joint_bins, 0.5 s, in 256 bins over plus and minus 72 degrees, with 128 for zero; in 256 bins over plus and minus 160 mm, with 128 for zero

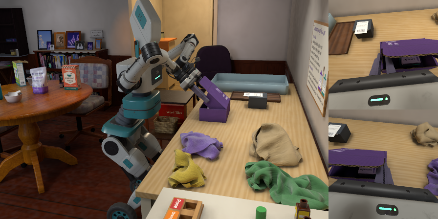R joints 134 32 -118 135 -114 72 112, 468 -115 122, 74 0 -68, -5 -100 -5, 2. L joints 126 29 -109 133 -114 79 112, 467 89 123, 74 0 -67, 4 -100 5, 15. Torso joints 209. Base. Camera 722 -1744 609, -28 91 -31, 96 29 -3

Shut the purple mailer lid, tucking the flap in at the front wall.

128 128 128 128 128 128 128 0 135 141 138 127 157 129 102 29 128 128 128 128
